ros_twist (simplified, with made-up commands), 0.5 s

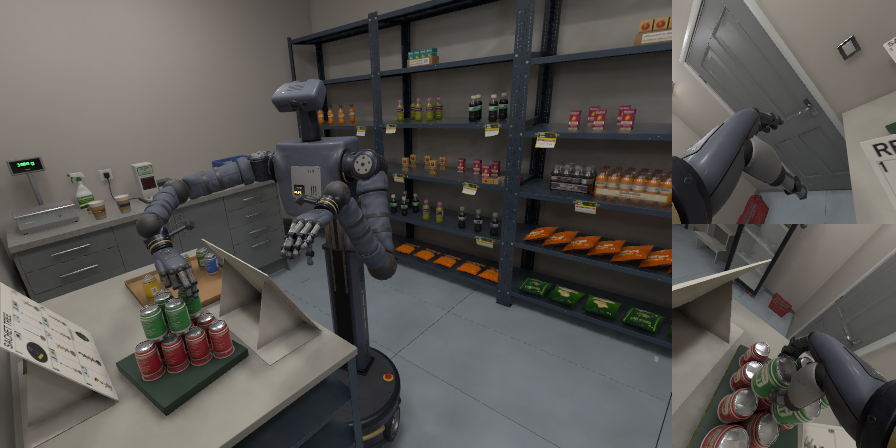R 607 -121 202, 5 14 -99, 34 93 15, 46, tips 16 16 124, 24 77 125, 6 76 125, -10 42 56, -22 41 51. L 538 225 328, 57 0 -82, -82 0 -57, 96, tips 15 12 123, 21 -106 124, 4 -106 125, -13 -107 122, -28 -104 102. Base. Camera 1188 694 694, -82 -45 -34, -45 89 -9

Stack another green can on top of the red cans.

right_twist: {linear: {x: 0.004, y: 0.000, z: -0.016}, angular: {x: 0.01, y: 0.00, z: 0.01}}
right_gripper: {position: 0.049}
right_thumb: {thumb_x: -0.004, thumb_y: -0.059, thumb_z: 0.012}
right_index: {index_x: 0.002, index_y: 0.032, index_z: 0.006}
right_middle: {middle_x: 0.000, middle_y: 0.030, middle_z: 0.008}
right_ring: {ring_x: 0.001, ring_y: 0.000, ring_z: -0.001}
right_little: {little_x: -0.001, little_y: -0.001, little_z: 0.000}
left_twist: {linear: {x: 0.000, y: 0.000, z: 0.000}, angular: {x: 0.00, y: 0.00, z: 0.00}}
left_gripper: {position: 0.096}
left_thumb: {thumb_x: 0.000, thumb_y: 0.000, thumb_z: 0.000}
left_index: {index_x: 0.000, index_y: 0.000, index_z: 0.000}
left_middle: {middle_x: 0.000, middle_y: 0.000, middle_z: 0.000}
left_ring: {ring_x: 0.000, ring_y: 0.000, ring_z: 0.000}
left_little: {little_x: 0.000, little_y: 0.000, little_z: 0.000}
cmd_vel: {linear: {x: 0.000, y: 0.000}, angular: {z: 0.000}}
